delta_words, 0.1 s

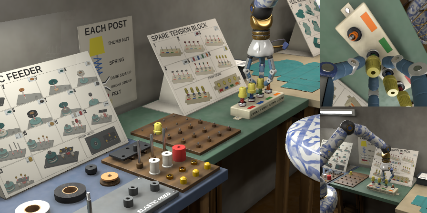R 329 491 1667, 1 100 -1, -30 -1 -95, 32, tips 0 -24 147, 21 12 146, -21 12 147. Base. Camera 582, -1 32 95, 100 4 0

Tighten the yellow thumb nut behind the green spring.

R right 0 tipaway 0 close 10t500505500i496498500m505497500 B500500500
